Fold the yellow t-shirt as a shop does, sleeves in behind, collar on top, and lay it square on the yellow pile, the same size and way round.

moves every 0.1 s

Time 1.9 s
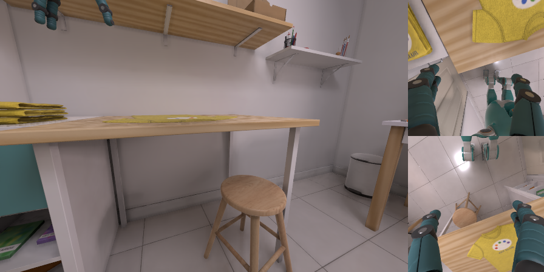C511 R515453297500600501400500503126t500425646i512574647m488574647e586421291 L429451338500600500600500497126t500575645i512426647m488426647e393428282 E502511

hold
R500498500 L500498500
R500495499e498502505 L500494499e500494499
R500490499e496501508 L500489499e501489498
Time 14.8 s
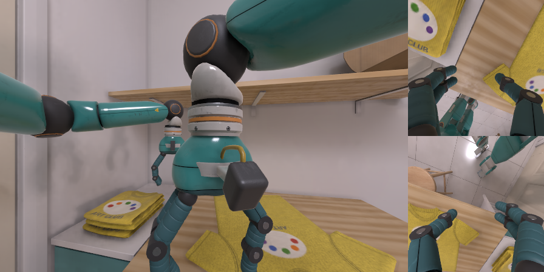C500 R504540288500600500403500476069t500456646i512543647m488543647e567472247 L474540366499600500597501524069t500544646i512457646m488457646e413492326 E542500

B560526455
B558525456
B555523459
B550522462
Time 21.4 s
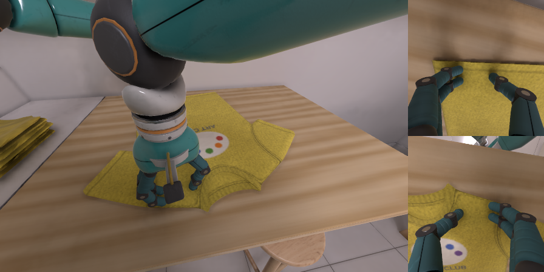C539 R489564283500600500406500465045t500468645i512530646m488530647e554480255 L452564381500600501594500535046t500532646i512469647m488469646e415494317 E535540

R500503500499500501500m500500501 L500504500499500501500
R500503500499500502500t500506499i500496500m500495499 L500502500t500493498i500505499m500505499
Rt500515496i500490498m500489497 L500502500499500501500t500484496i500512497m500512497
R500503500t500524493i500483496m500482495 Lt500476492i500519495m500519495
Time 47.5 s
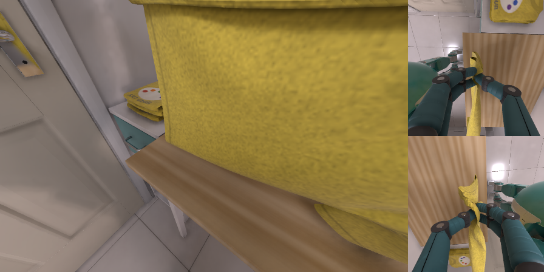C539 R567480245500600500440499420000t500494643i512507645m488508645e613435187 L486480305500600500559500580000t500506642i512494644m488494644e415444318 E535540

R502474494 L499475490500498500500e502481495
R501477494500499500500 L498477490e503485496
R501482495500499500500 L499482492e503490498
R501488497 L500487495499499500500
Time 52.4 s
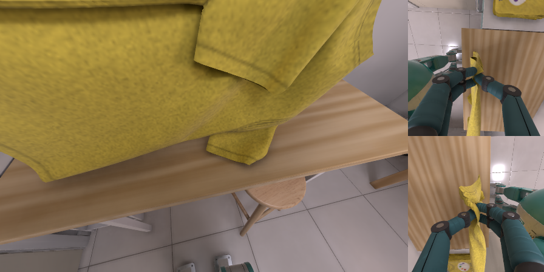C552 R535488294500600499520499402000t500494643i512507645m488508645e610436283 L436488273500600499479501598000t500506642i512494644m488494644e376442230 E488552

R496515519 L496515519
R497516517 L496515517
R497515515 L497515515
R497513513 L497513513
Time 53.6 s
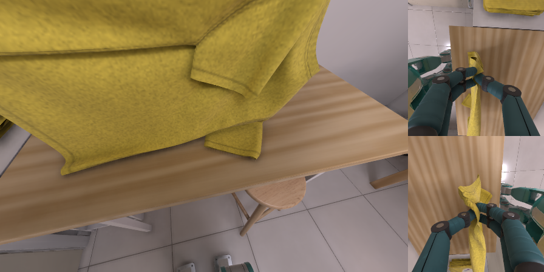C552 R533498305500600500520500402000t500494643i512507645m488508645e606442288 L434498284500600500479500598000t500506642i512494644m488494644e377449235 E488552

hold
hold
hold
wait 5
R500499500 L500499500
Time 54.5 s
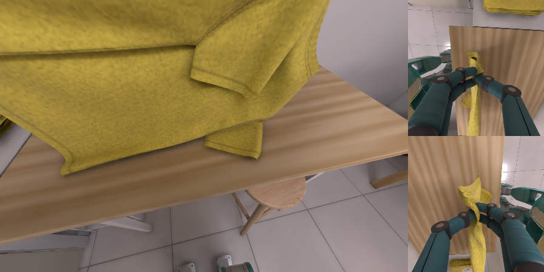C552 R533498305500600500520500402000t500494643i512507645m488508645e606442288 L434498284500600500479500598000t500506642i512494644m488494644e377449235 E488552

R500498500 L500498500
R500498500501500500500e501502503 L500498500e498500502
Re501506507 Le496504505
R500500500e501510509 L500500500e495509507
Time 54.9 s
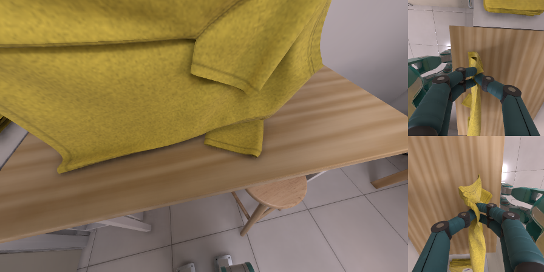C551 R533495305500600500520500402000t500494643i512507645m488508645e607441290 L434495284500600499479501598000t500506642i512494644m488494644e377446237 E488552

Re501511508 Le496510507
Re500513508 Le496512507
Re499515509 Le497515509
Re499516509 Le498516509
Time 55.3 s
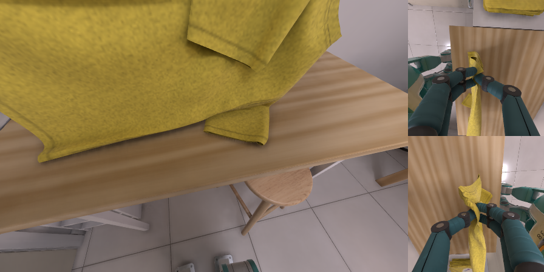C552 R533485306500600500520500402000t500494643i512507645m488508645e607436294 L434485285500600500479500598000t500506642i512494644m488494644e375442241 E488552

Re498516508 Le499516509
R500499500e498514506 Le499513508
Re497516507 L500500500e500515508
R500501500e496517507 Le501517509
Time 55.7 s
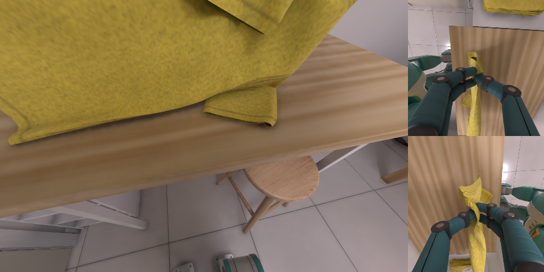C552 R532474307500600500520500402000t500494643i512507645m488508645e606433298 L433474286500600500479500598000t500506642i512494644m488494644e374438245 E488552

Re496516506 L500500501e501516509
Re495516506 Le502517509
R500500501e496513505 Le502513507
Re497509503 L500500500e502509505
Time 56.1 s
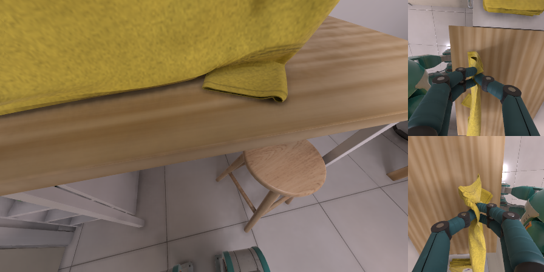C552 R532464308500600500520500402000t500494643i512507645m488508645e604430302 L433464287500600500479500598000t500506642i512494644m488494644e375435250 E488552

Le501506504
L500502500
hold
hold
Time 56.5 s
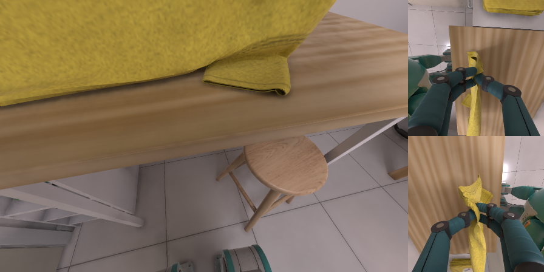C552 R532462308500600500520501402000t500494643i512507645m488508645e603429302 L433462287500600500479500598000t500506642i512494644m488494644e375435251 E488552

hold
hold
hold
R500504503 L499504503
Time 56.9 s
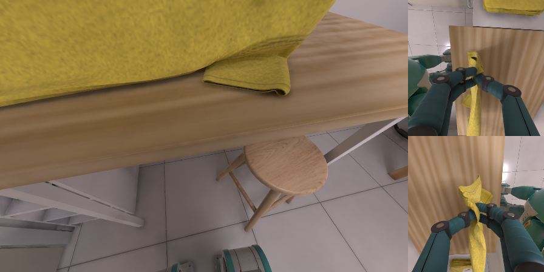C552 R532462309500600500520500402000t500494643i512507645m488508645e603429302 L433462288500600500479500598000t500506642i512494644m488494644e375435251 E488552

R499507506 L498507507e500499499
R498511511 L498511511e499497497
R497515514 L497514514e500497498
R496519518 L496519518e500498499
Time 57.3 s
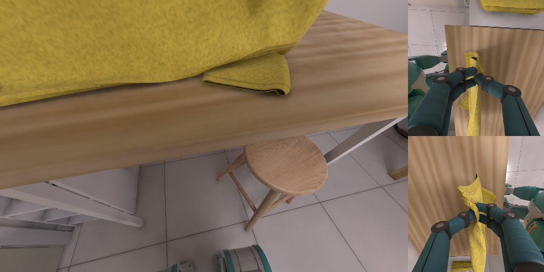C552 R531467313500600500520500402000t500494643i512507645m488508645e603431304 L432467292500600500479500598000t500506642i512494644m488494644e375434251 E488552

R495522521 L495522521
R495523523 L495523523
R495523523 L495523523
R495523523 L495523523
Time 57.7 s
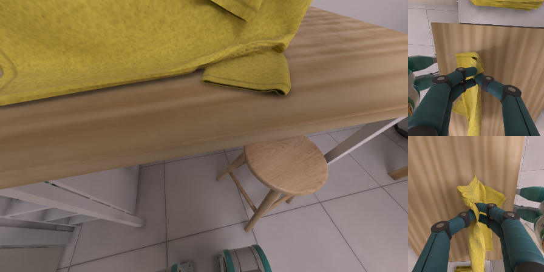C552 R529476322500600500520500402000t500494643i512507645m488508645e601436307 L430476302500600499479501598000t500506642i512494644m488494644e376437254 E488552

R496524523 L495523523
R496523523 L495523523
R495523523 L495524523
R495523523500500500500 L495524523
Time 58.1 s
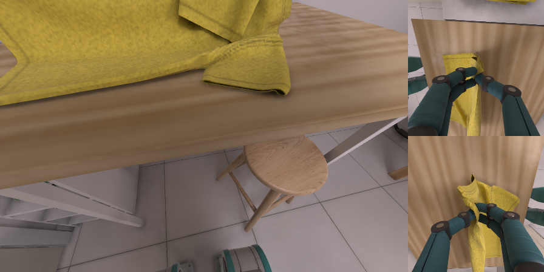C552 R527487333500600500520500402000t500494643i512507645m488508645e598442310 L428487312500600499479501598000t500506642i512494644m488494644e377442259 E488552

R495523523 L495523523
R495523523 L495523523
R495524523 L495523523
R495523524 L495523523
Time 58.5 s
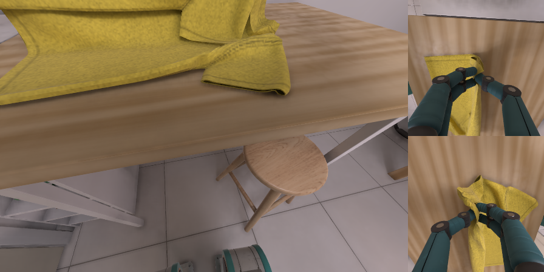C552 R525497343500600500520500402000t500494643i512507645m488508645e593448313 L426497322500600499479501598000t500506642i512494644m488494644e380448264 E488552

R495523524e488508506 L495523523
R495522523 L496522524
R495521523 L495521523
R496519520 L495519520
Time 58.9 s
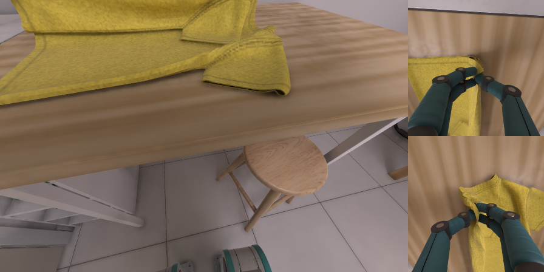C552 R523507353500600500520500402000t500494643i512507645m488508645e588452315 L424507332500600499479501598000t500506642i512494644m488494644e384453269 E488552

R497516516 L496515516
R498511512 L498511512
R498508508 L499508508
R499504504 L499504504
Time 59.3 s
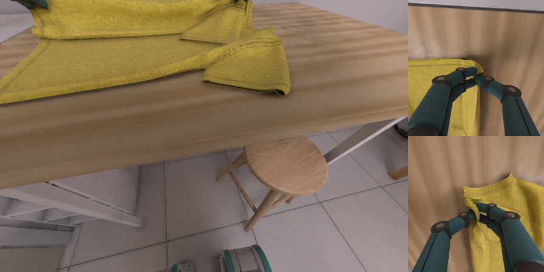C552 R521512359500600500520500402000t500494643i512507645m488508645e584455317 L422512338500600500479501598000t500506642i512494644m488494644e387456272 E488552

hold
L500500500
L500500500
hold
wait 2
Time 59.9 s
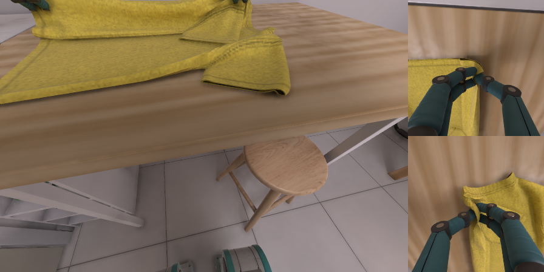C552 R521512359500600500520500402000t500494643i512507645m488508645e584455317 L422512338500600500479500598000t500506642i512494644m488494644e387456272 E488552

R500502502 L500502502
R499505505 L499505504
R498508507 L498508507
R498509509 L498509509
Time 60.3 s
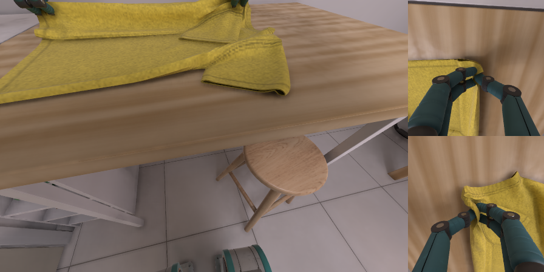C552 R521515362500600500520500402000t500494643i512507645m488508645e583456317 L422515341500600499479501598000t500506642i512494644m488494644e388457273 E488552

R498510510 L498509510
R498510510 L498509511
R497509510 L498509511
R498508511 L497508511
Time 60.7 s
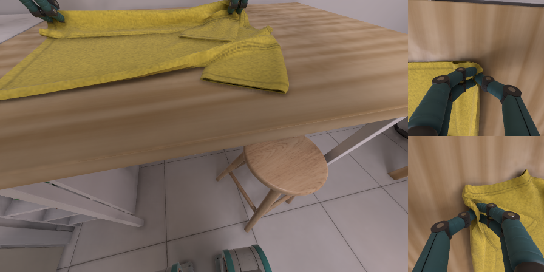C552 R520519366500600500520500402000t500494643i512507645m488508645e579459318 L421519345500600499479501598000t500506642i512494644m488494644e391459276 E488552

R498508512 L497508511
R498508511 L497507511501500501500
R498506509 L498505509
R498504507500500501500 L499503507t500483491i500514494
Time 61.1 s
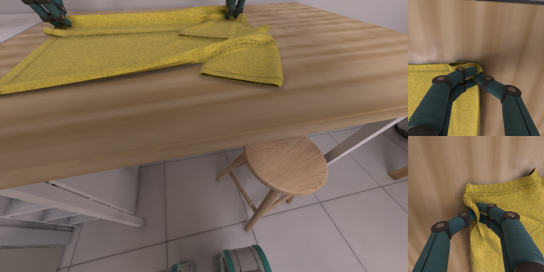C552 R519521370500600500521500402000t500494643i512507645m488508645e575460319 L420521349500600500479500598000t500506642i512494644m488494644e394461279 E488552

R499502505t500513494i500489495m500488495 L499502505t500488494i500510496m500509496
R499501503500500500500t500501500i500499499m500498499 L500501503t500500501i500499500m500499500
R499500502501500500500t500492502i500506501m500505501 L499500503501500500500t500508503i500493502m500493502
R500500503502500500500t500490502i500508501m500507501 L499500503502500500500t500511503i500491502m500490502
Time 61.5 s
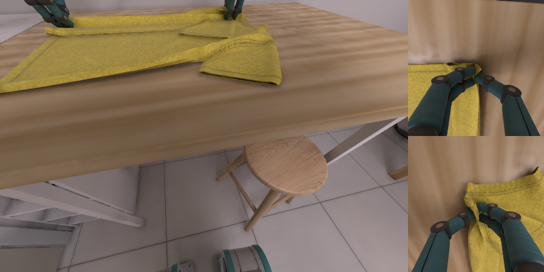C552 R519522372500600501520501402003t500490644i512510645m488510646e573461319 L419522351500600501479499598002t500509644i512491645m488491645e395461280 E488552

R500500503502500500500t500487502i500510501m500509501 L499500503502500500500t500513503i500489502m500488502
R500500503502500500500t500493501i500508501m500506500 L500500503502500500500t500506501i500494501m500494501
R499499503503500501500t500494500i500507500m500506500 L499499503502500501500t500506500i500494500m500494500
R499499503i500504500m500504500 L499499503502500501500t500503500m500497500
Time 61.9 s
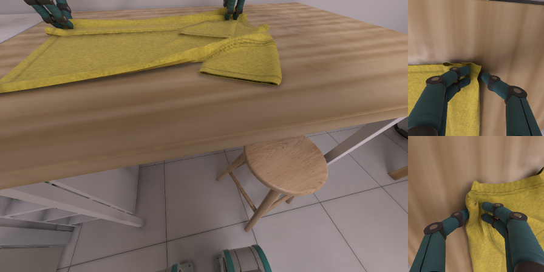C552 R518521373499600504520505402022t500480645i512519646m488518646e574461319 L419521353499600504479496598020t500519646i512482647m488482647e395461279 E488552

R499500503502500501500t500495500i500505500m500506500 L499500503503500500500t500506500i500494500m500494500
R499500504502500500500t500496500 L499500503503500500500t500503500i500496500m500497500
R500500503503500500500t500494500i500505500m500506500 L499500503502500501500t500506500i500494500m500494500
R499499503 L500499503502500501500
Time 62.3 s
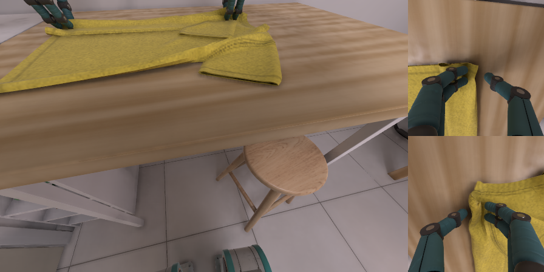C552 R518521375499600508520508402032t500475645i512524646m488524646e575461319 L419521354498600508479492597031t500525646i512477647m488477647e394461279 E488552

R500500502
hold
hold
hold
E504492
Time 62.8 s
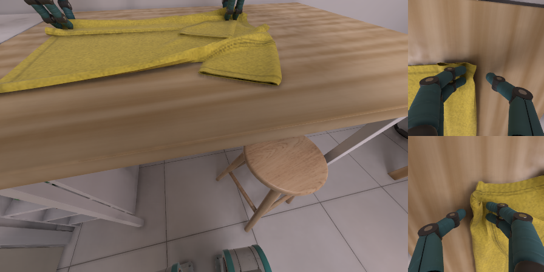C551 R518521375498600508520508402036t500473645i512526646m488526647e574461319 L419521354498600509479491597036t500527646i512474647m488474647e394461279 E488552

E513468
E526436
E536410
E539401
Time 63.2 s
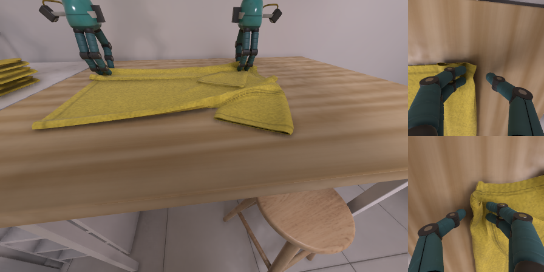C536 R534528370499600508510508401036t500473645i512526646m488526647e584467308 L433527360499600509490491599036t500527646i512474647m488474647e400467288 E494536

E534414
E522445
hold
hold
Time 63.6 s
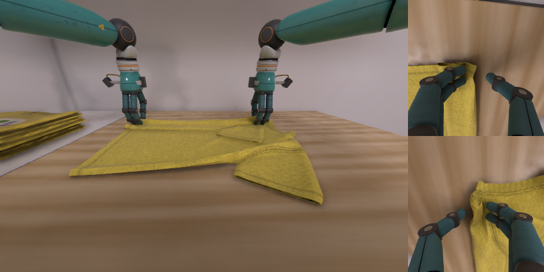C522 R547534366500600508500508400036t500473645i512526646m488526647e591473299 L446533365500600509499491600036t500527646i512474647m488474647e407473296 E500522

hold
hold
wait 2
R500500503502500500500 L500499500
R500500506503500500500 L500497500
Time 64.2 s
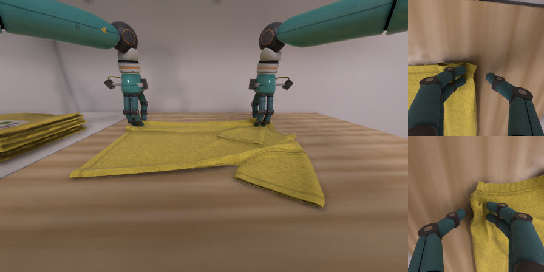C522 R548534366500600509500509400036t500473645i512526646m488526647e592473299 L446533365500600509499491600036t500527646i512474647m488474647e407473296 E500522

R500500507503500500500 L500495500
R500500508504500500500 L500495500
R500499509504500500500 L500494500
R500500509503500500500 L500493501
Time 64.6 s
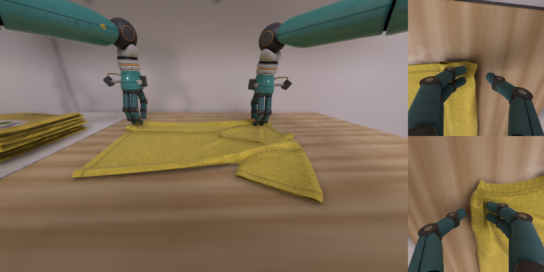C522 R548533370500599514500514401036t500473645i512526646m488526647e591473299 L446531365500600509499491600036t500527646i512474647m488474647e407472296 E500522

R500499508502500500500 L500493501
R500498507502500500500 L500494500
R500493506m500499500e498493501 L500493500
R500489504 L500493500
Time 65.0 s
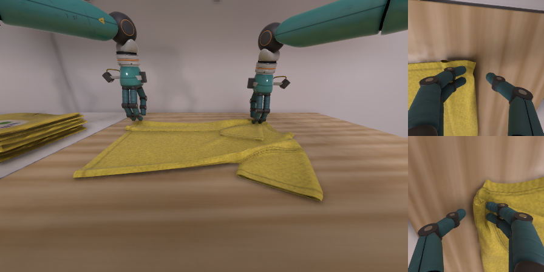C522 R547532373500599517500517401036t500473645i512526646m488526647e590472300 L446528365500600509499491600036t500527646i512474647m488474647e407471296 E500522

R501484501498500500500 L500493500
R500482498497500500500 L500494500
R500488498498500500500 L500496500e500494500
hold
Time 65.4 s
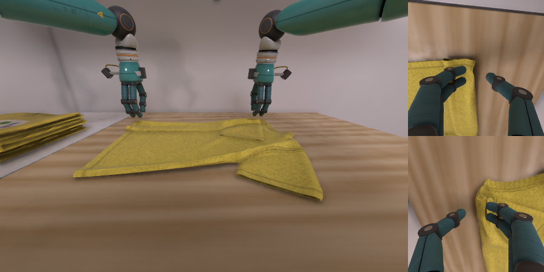C522 R548526373500599514500514401036t500473645i512526646m488526647e589469300 L446526365500600509499491600036t500527646i512474647m488474647e407469296 E500522

hold
hold
hold
R499495496499500500500i500501500m500501500 L500495497i500499500
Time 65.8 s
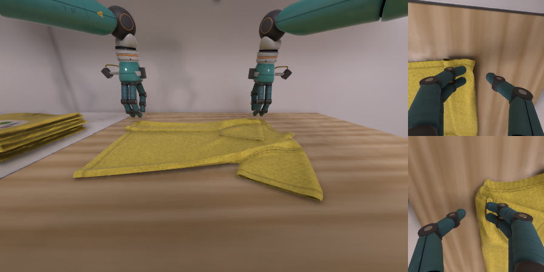C522 R548526372500599514500514401036t500473645i512526646m488526647e589469300 L446526365500600509499491600036t500527646i512474647m488474647e407469296 E500522

R498489490498500500500t500499500i500502500m500502500 L500489492499500500500t500501500i500498500m500498500
R498481484497500500500 L500481487498500500500
R497476478496500500500t500498500i500502500m500502500 L500477482497500500500t500503500i500498500m500497500
R496473474495500500500m500502500 L499474479497500500500
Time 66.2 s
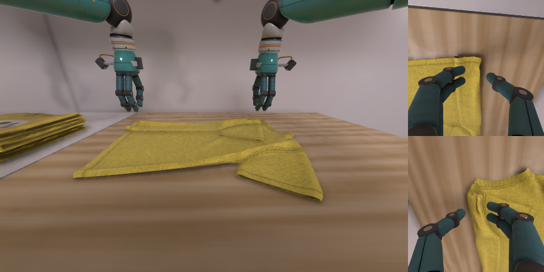C522 R547518366500599510500510401039t500472645i512528646m488527647e592465299 L446518360500600506499494600039t500528646i512473647m488472647e404465295 E500522

R495473471494500500500t500497500i500502500m500502500 L499474476496500500500t500503500i500498500m500498500
R495475468494500500500m500502500 L499475474496500500500i500498500
R495477467494500500500t500497500i500503500m500503500 L499478473496500500500t500502500i500497500m500498500
R496480466e512486493 L500480472
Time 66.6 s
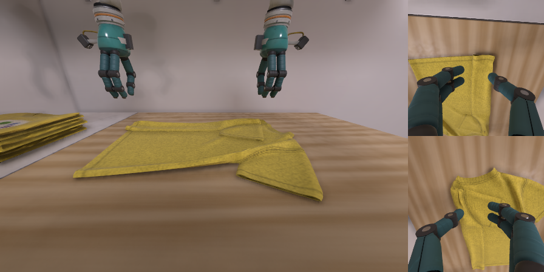C522 R545508352500600502500502400044t500469645i512529646m488530647e597461297 L446508349500600501499499600043t500531646i512471647m488471647e398460291 E500522

R495482465498500500500t500497500i500503500m500503500 L500482471t500502500i500498500m500498500
R495484464 L500484469499500500500
R495485463t500497500i500503500m500503500 L500485468t500502500i500498500m500498500
R494486462 L500487468
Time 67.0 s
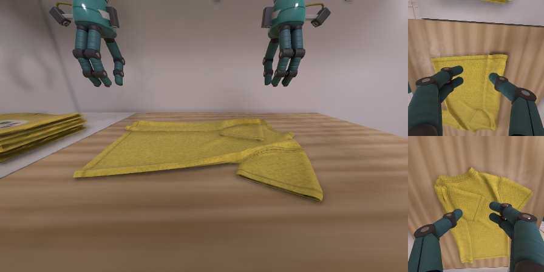C522 R543500336500600501500501400049t500466645i512532646m488532647e603456292 L446500335500600501499499600047t500533646i512469647m488469647e392456285 E500522

R494488461t500497500i500503500m500503500 L500488467t500502500i500498500m500498500
R495490463 L500490467
R495492466i500502500m500502500 L500492470i500498500m500498500
R496495474e505494496 L500496477
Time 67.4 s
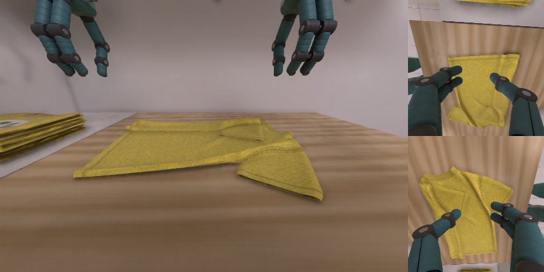C522 R540496320500600501500501400054t500464645i512535646m488535647e608454289 L446496321499600501499499600050t500534646i512467647m488467647e386454279 E500522

R497498483e503495497 L500498485i500499500
R499499491i500501500m500501500e501496497 L500499493
L500500498
hold
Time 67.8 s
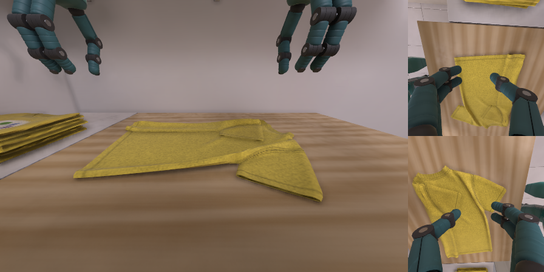C522 R540495315500600500500500400055t500463645i512535646m488536647e609452287 L446495317500600500499500600051t500534646i512466647m488466647e384453277 E500522

hold
R499503496500501499500t500501500i500499500m500499500 L502503497i500501500m500501500
R498508490500503499500t500500501i500500501m500499500 L504507493499499499500t500499500i500501500
R497513485499505500500t500505500i500496500m500496500 L506513489t500495499i500503500m500503500
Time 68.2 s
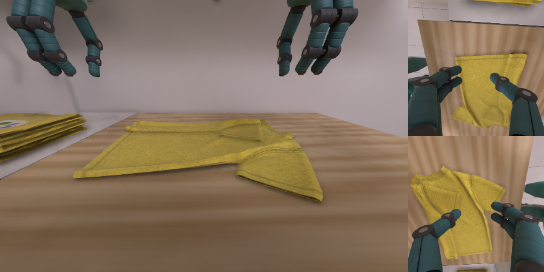C522 R539497313500600500498500400055t500464645i512535646m488535647e609453287 L447497316500600500499500600051t500534646i512467647m488467647e384453277 E500522

R497517481499507500500t500503500i500497500m500497500 L507517486499498500500t500496500i500503500m500504500
R496521480499508500500t500505499i500496499m500496499 L508521485499498500500t500494499i500504499m500504499
R496522480499509500500t500512497i500490498m500490498 L508523485499498500500t500489497i500509498m500510498
R497523481499509501500t500502500i500498500m500498500 L507523487500497500500t500498500i500502500m500502500e499504500
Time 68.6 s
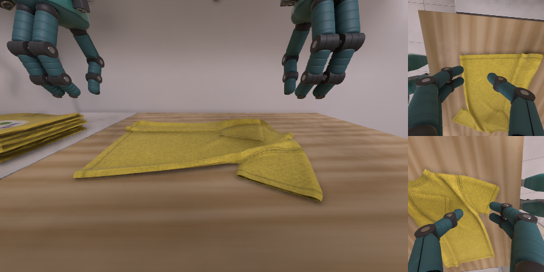C522 R538505304500600499486499401044t500470645i512531646m488531646e611456287 L450505309500600498496502600039t500528645i512471646m488471646e383457277 E500522

R497524483499509501500t500508499i500493500m500494500 L506524488500497500500t500493498i500505499m500506499
R498525486499509500500t500499502i500499501m500499501 L505524489499498500500t500502502i500501501m500500501
R497525488499508500500t500504500i500497500m500497500 L504525491499498500500t500498500i500502500m500502500
R498526490500506500500t500498501i500500501m500499500 L503526492t500502501i500501501m500500501
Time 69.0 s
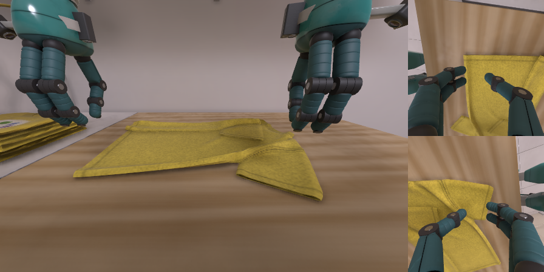C522 R537516298499600497473497404035t500474645i512526646m488526646e612460287 L452516305500600498492502600033t500525645i512474646m488475646e383459278 E500522

R499527491500504500500e499511501 L503527493499499499500
R499527493e499511501 L502527494
R499525495500501500500m500500501e499512501 L502525496500500500500
R499520496 L501520497
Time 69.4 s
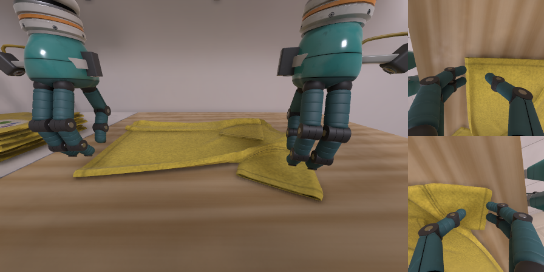C522 R536528295499600498469497405036t500473645i512527647m488526646e612466287 L453527302500600497491503600033t500525645i512475646m488475647e383465278 E500522

R499514498 L501514498
R500507499 L500507499
R500502500 L500502500
hold
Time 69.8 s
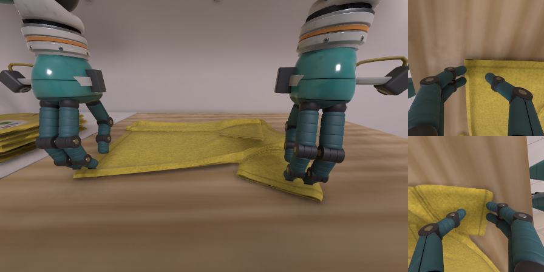C522 R536532294499600498469498405036t500473645i512526647m488526647e611468288 L453532302500600497491503600033t500525645i512475646m488475647e383467278 E500522

hold
R501504501 L499504501
R501509502 L499509502
R501510501 L500511502
